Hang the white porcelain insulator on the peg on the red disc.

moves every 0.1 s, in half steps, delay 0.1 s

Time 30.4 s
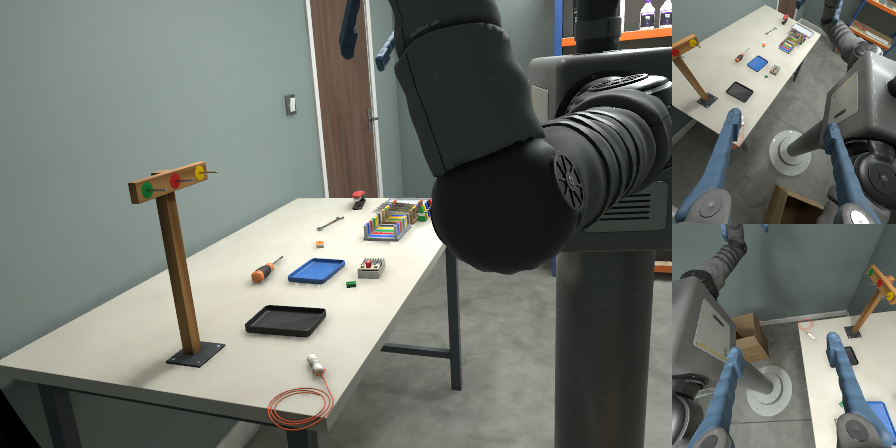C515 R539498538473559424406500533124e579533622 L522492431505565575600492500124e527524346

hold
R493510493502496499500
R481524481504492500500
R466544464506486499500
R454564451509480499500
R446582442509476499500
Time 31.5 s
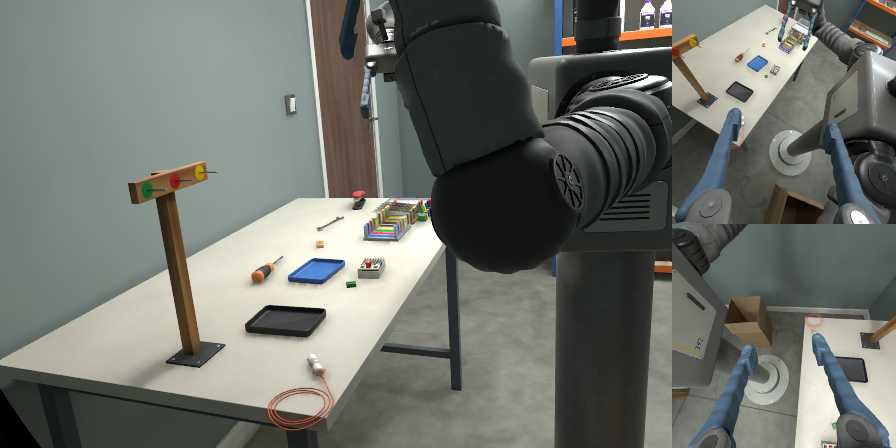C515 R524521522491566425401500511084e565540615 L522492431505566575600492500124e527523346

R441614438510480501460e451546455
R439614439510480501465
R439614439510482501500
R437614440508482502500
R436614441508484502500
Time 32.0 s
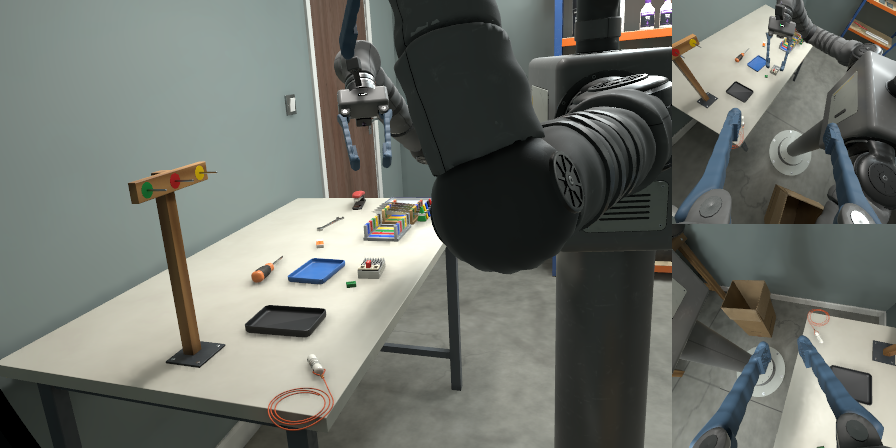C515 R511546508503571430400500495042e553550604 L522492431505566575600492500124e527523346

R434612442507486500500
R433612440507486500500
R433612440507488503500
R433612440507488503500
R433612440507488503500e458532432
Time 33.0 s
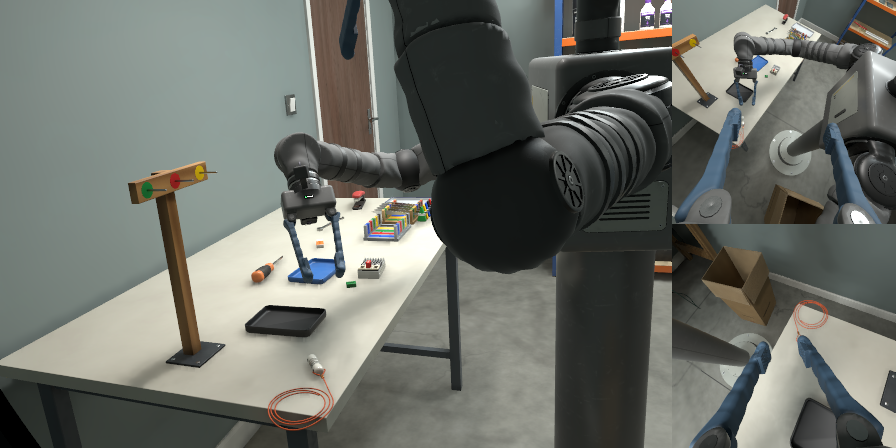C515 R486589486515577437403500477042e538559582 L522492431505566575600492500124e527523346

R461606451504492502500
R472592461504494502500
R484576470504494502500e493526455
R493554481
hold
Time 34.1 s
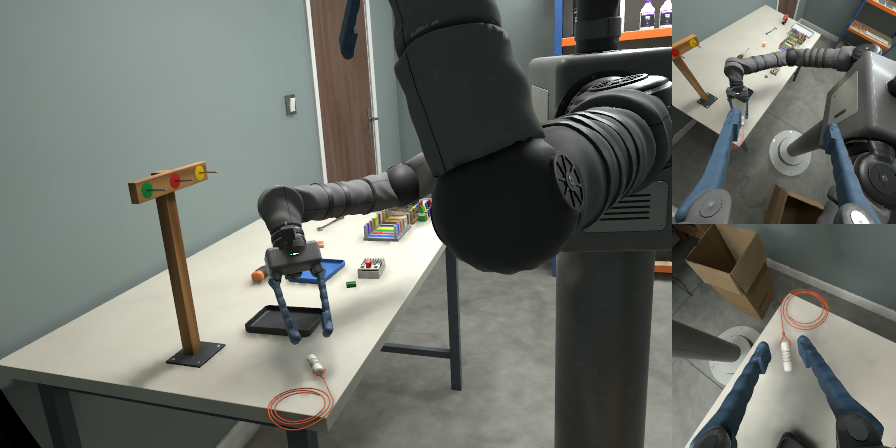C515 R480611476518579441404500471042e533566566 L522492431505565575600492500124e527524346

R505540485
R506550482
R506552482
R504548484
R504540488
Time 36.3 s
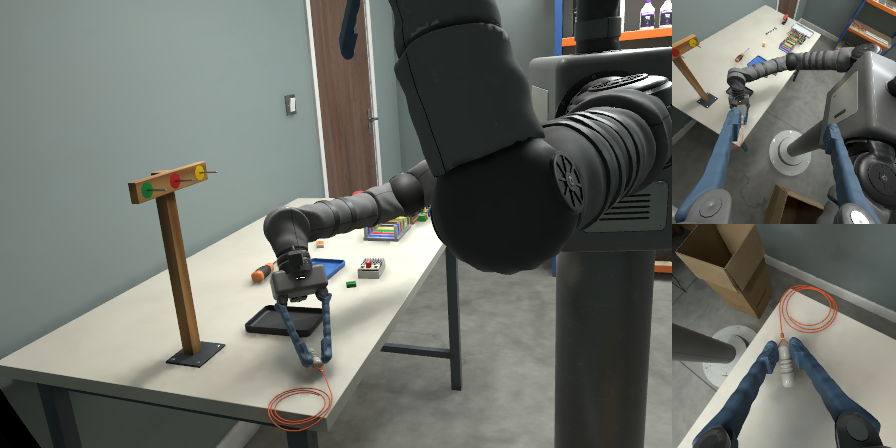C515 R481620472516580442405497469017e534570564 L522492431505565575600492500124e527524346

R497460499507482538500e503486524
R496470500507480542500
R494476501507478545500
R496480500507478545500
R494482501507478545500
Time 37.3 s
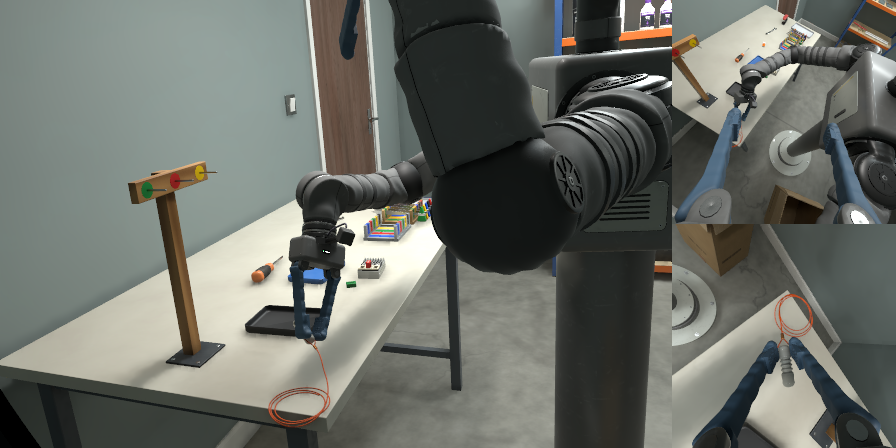C515 R479609472481584449434451443017e537565575 L522492431505565575600492500124e527524346

R491492501507476545500
R491494501507476545500
R491494501505476546500
R491494501505476546500
R488492500505476546500
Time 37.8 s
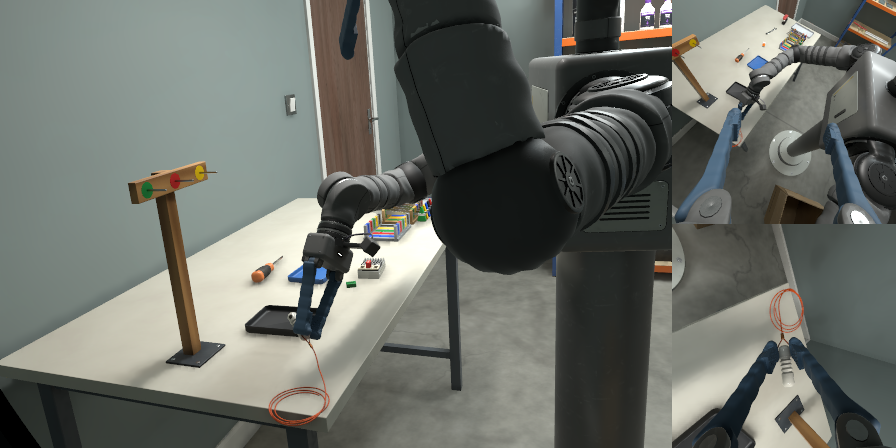C515 R477608472465579449460438433017e540567578 L522492431505565575600492500124e527524346

R487490501505476546500
R487490501504476545500
R484488505504476545500
R483484503504476545500
R482480504505476546500
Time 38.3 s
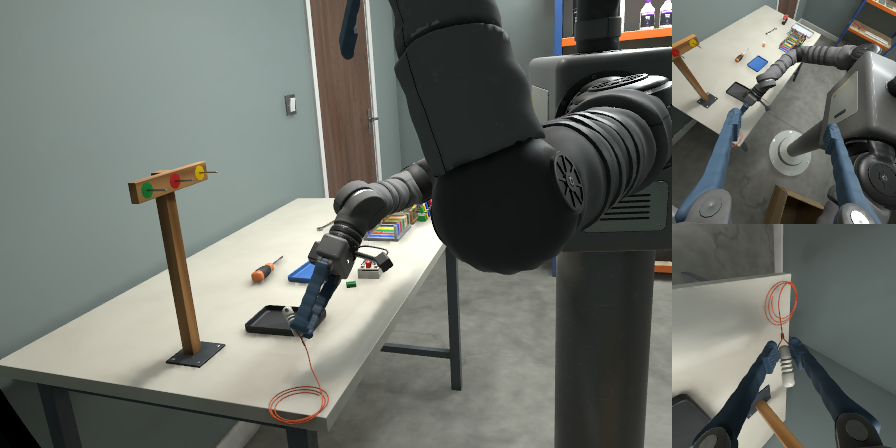C515 R475606473451567444492433426017e544569583 L522492431505565575600492500124e527524346

R482478504505476546500
R480472505504476545500
R476466507502476546500
R475458508502476546500
R473454509502476546500
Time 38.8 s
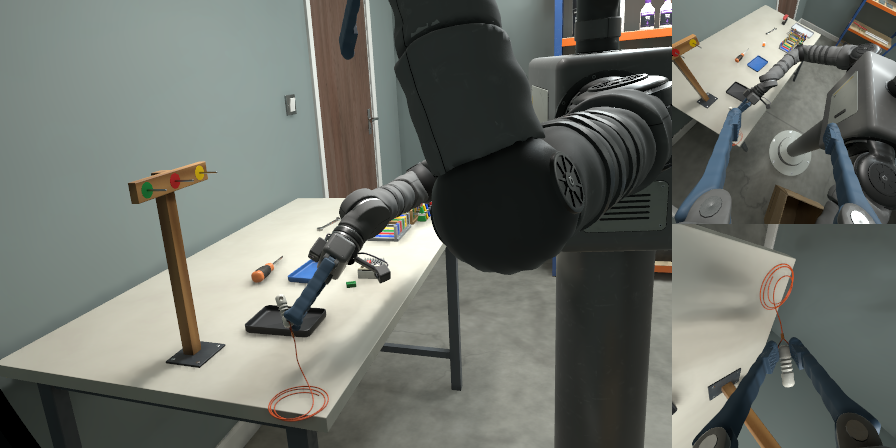C515 R470600474442551436528439426017e549569589 L522492431505565575600492500124e527524346

R470444512502476546500
R468438513502476546500
R463428516500476547500
R460420515500476547500
R455410518499476545500
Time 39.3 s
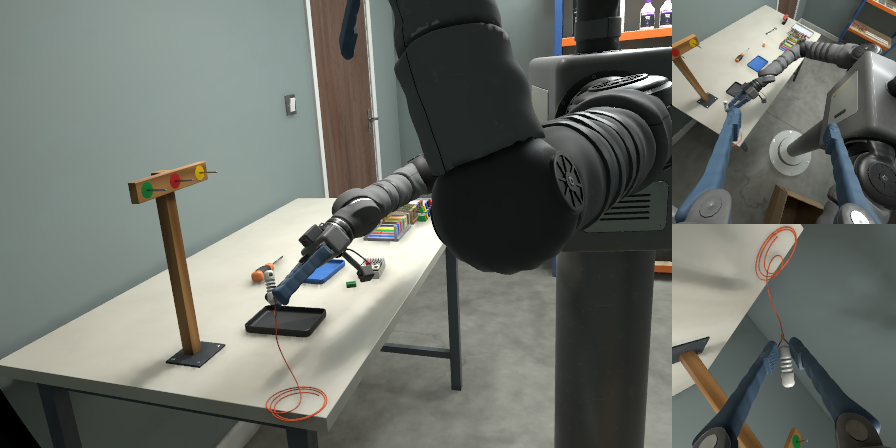C515 R464588476440533427557453433017e548562594 L522492431505565575600492500124e527524346

R451402520499476545500
R445390524498476546500
R438384529498476546500
R433380532498478546500
R428382532499480545500
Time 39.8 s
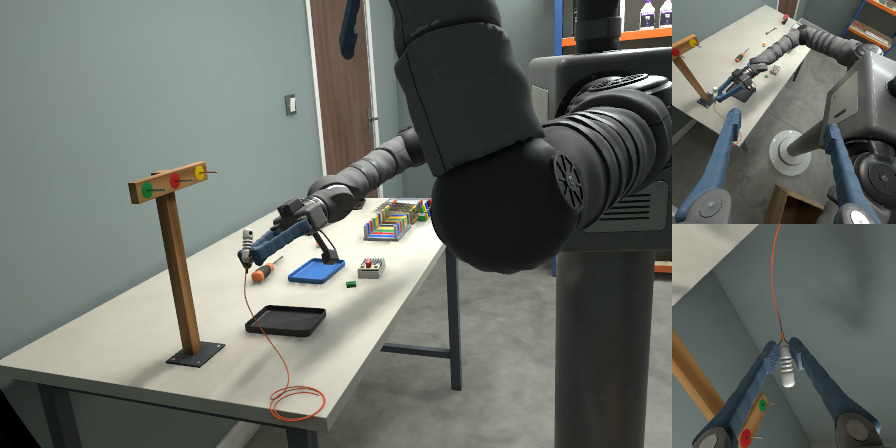C515 R453568480446513417579474444017e541540596 L522492431505566575600492500124e527523346

R428394532499482540500
R432414530499484536500
R441440527497486530500
R451462520497490523500
R468478513
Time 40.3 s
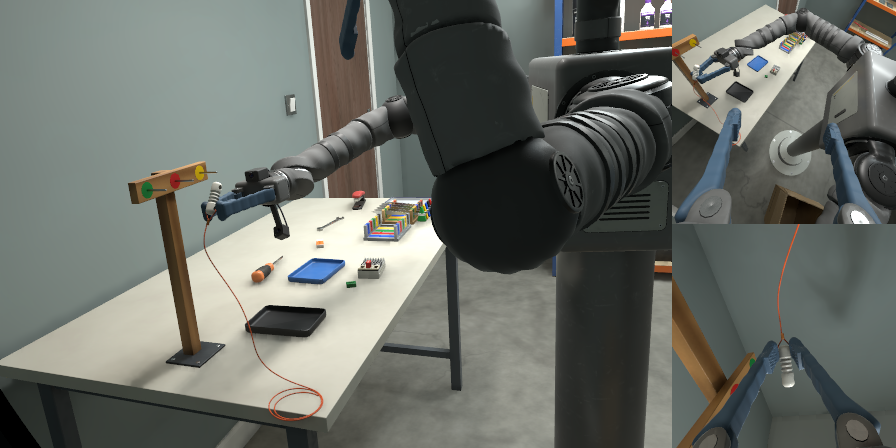C515 R440550486454500411589495454017e535528590 L522492431505566575600492500124e527523346

R484490508500498507500
hold
R498500501
hold
hold
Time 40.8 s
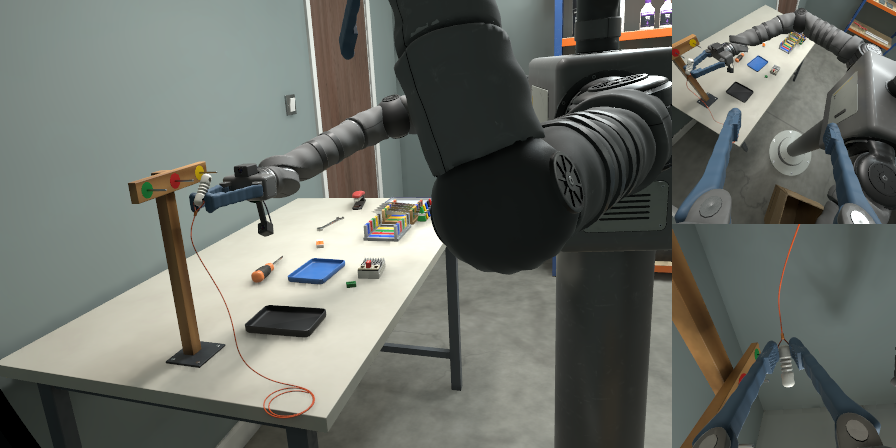C515 R437548487456497410590499456017e534528589 L522492431505565575600492500124e527524346

hold
hold
hold
R497500502500498500500
R493502504501496502500
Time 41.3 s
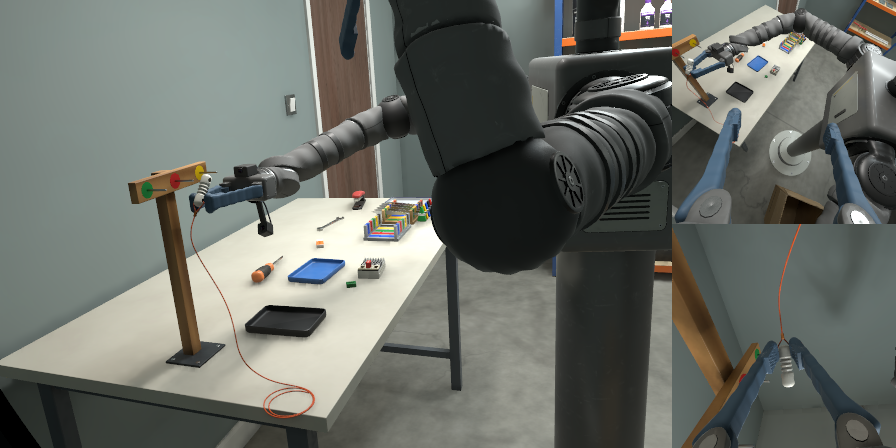C515 R437548487456497410590499456017e534528589 L522492431505565575600492500124e527524346

R485502507501494502500
R480502510
R476500510
R476500510
R474500511
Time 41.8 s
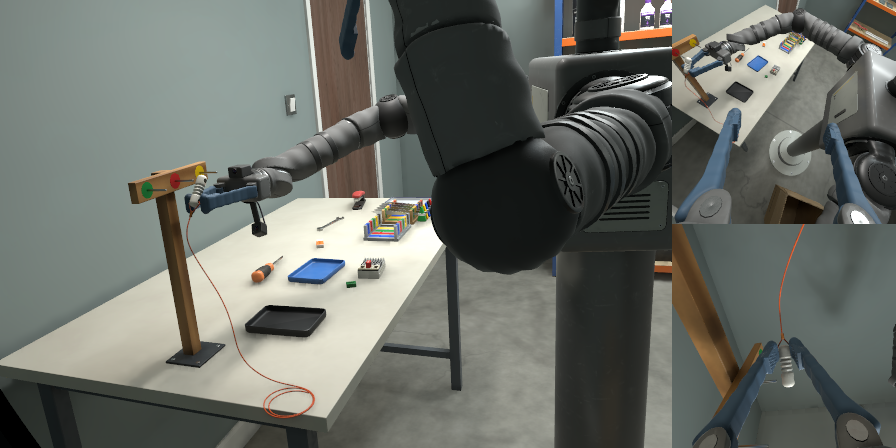C515 R434549489459497409591500459017e532527586 L522492431505566575600492500124e527524346

R474500511
R474500511
R474502511
R474502511
R477502509
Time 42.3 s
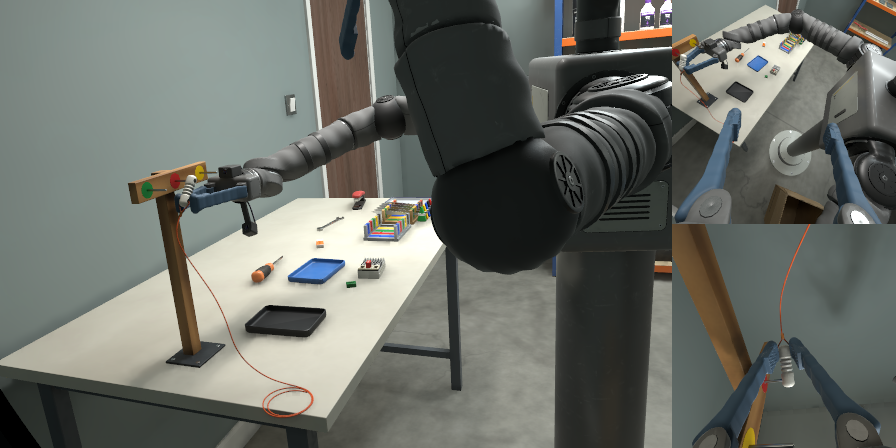C515 R428549491459497409591500459017e529528582 L522492431505566575600492500124e527524346

R483500506
hold
hold
hold
R500500500
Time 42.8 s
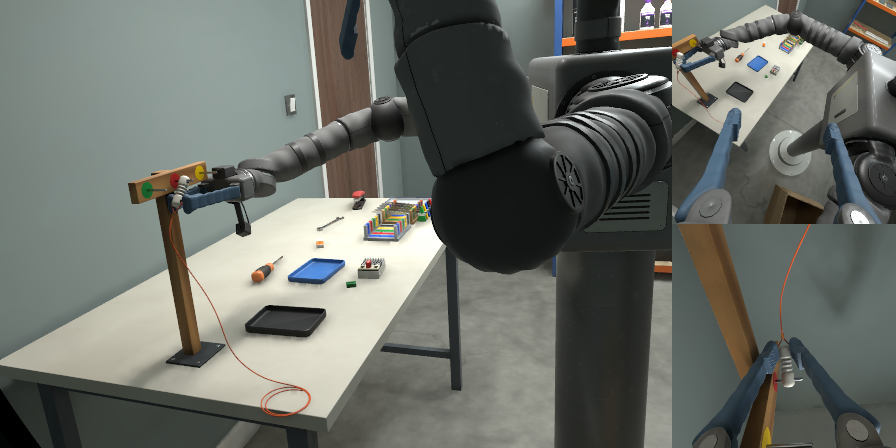C515 R426549492458497409591500458017e528528580 L522492431505565575600492500124e527524346

hold
R500500500500500500510
R500500500500500500507
hold
hold
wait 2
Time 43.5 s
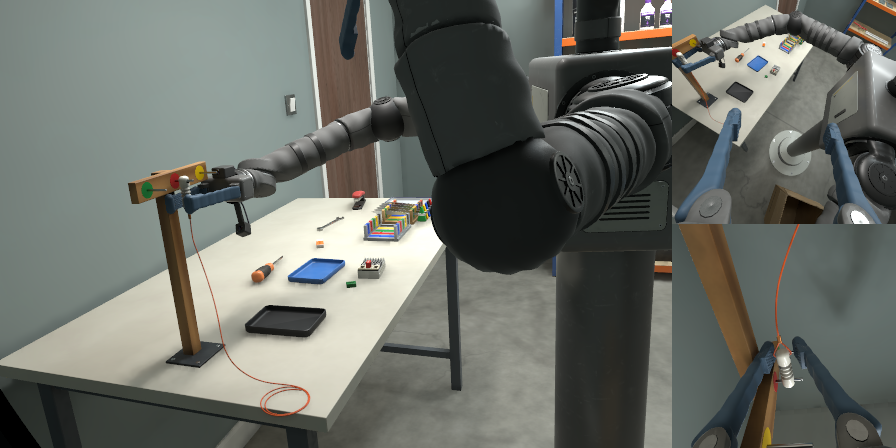C515 R426549492458497409591500458024e528528580 L522492431505565575600492500124e527524346

R501500502
R505502511
R510502524
R517504539
R523504554
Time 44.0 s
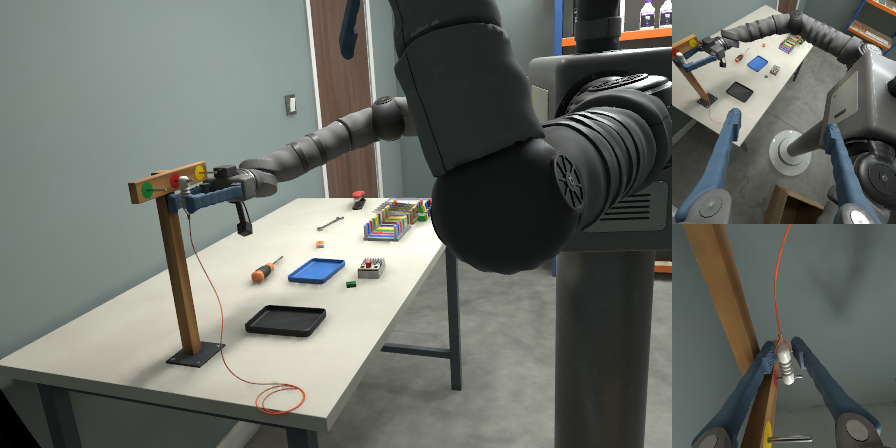C515 R427549495458497409591500458024e529528582 L522492431505565575600492500124e527524346

R532506565
R540508574
R557514571
R569518563500498500531
R573516551
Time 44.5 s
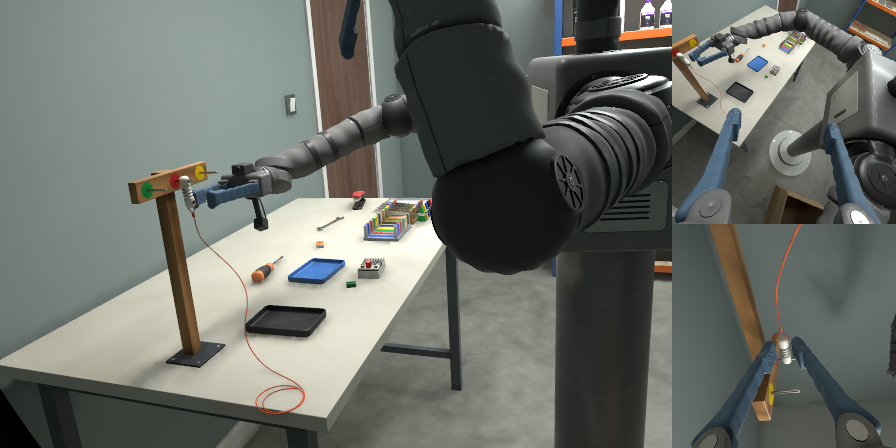C515 R436551508458497409591500458024e538528595 L522492431505565575600492500124e527524346

R568516543
R559514535
R547512527
R532508518
hold
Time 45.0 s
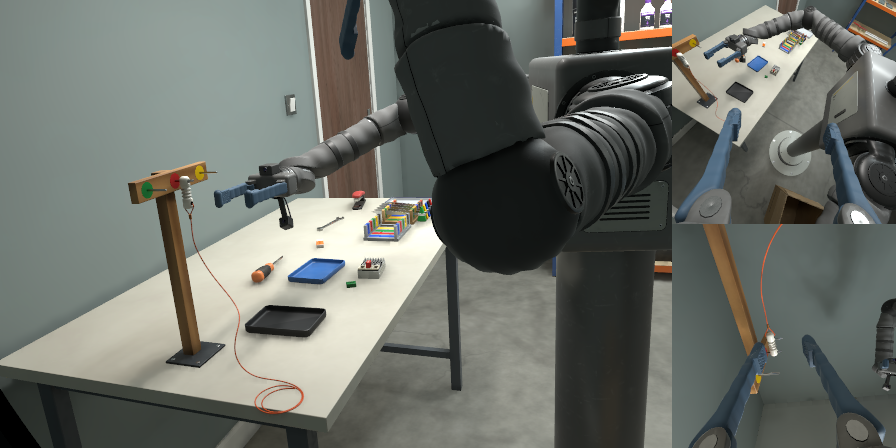C515 R446554515458497409591500458055e546528603 L522492431505565575600492500124e527524346

hold
hold
hold
hold
hold
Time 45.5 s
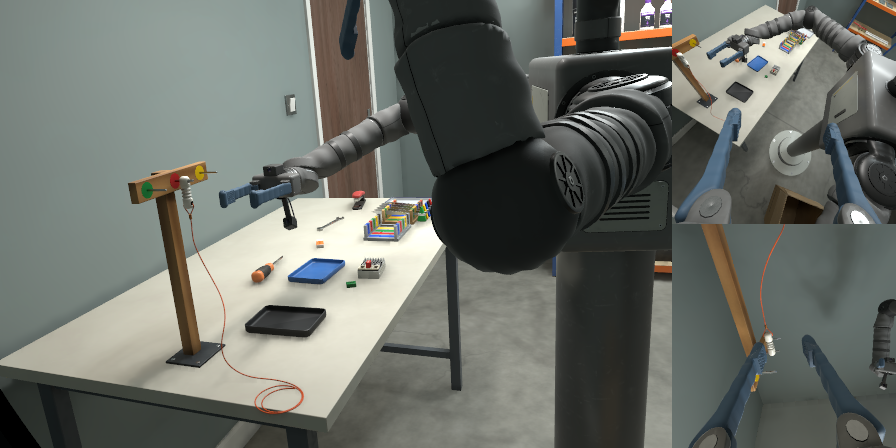C515 R448554516459497409591500459055e548528605 L522492431505565575600492500124e527524346

hold
hold
hold
hold
hold
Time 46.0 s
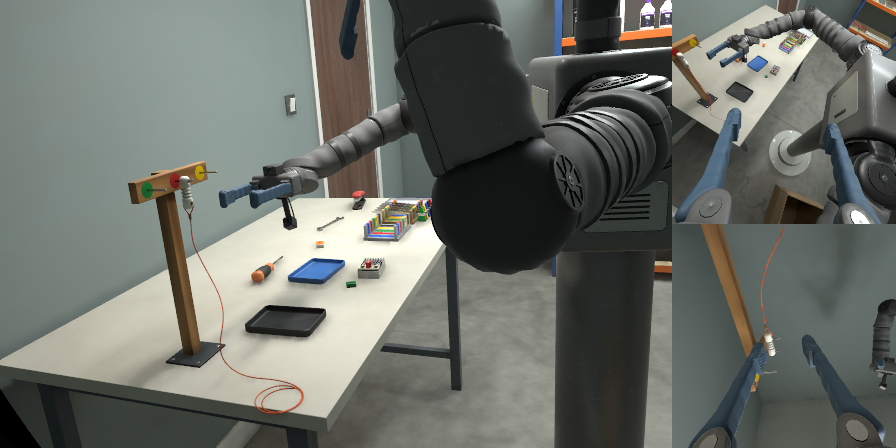C515 R448554516459497409591500459055e548528605 L522492431505565575600492500124e527524346

hold
hold
hold
hold
hold
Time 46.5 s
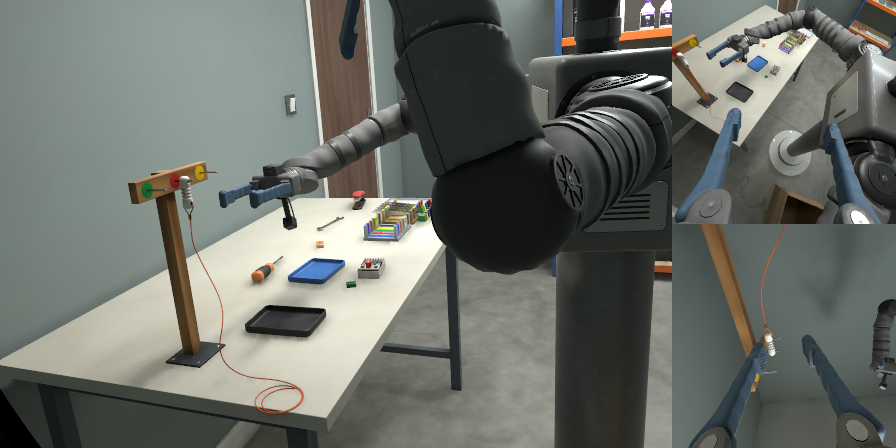C515 R448554516459497409591500459055e548528605 L522492431505565575600492500124e527524346

hold
hold
hold
hold
hold
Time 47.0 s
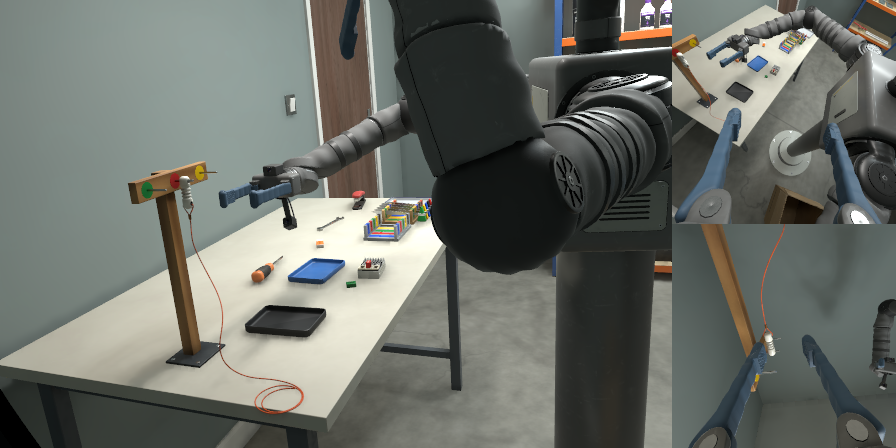C515 R448554516459497409591500459055e548528605 L522492431505565575600492500124e527524346

done
